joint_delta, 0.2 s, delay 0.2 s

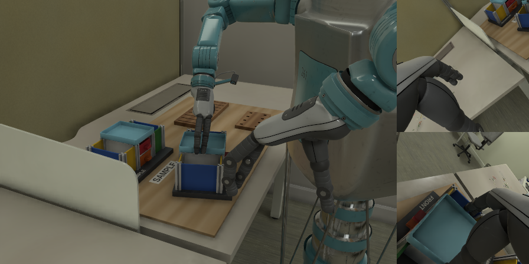R joints 95 58 -117 129 70 -31 -3, 357 -137 865, 4 1 -100, 22 98 1, 96, tips 15 -16 121, 21 108 123, 4 110 123. L joints 51 119 -51 139 107 -35 -8, 329 362 1021, 0 0 -100, -87 50 0, 96, tips 15 12 123, 21 -106 124, 4 -106 125. Torso joints 294. Base. Camera 482 743 1278, -11 -91 -40, -99 12 2

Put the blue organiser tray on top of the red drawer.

R562523524522601457456500t500499499i500502498m500500500 B500500500
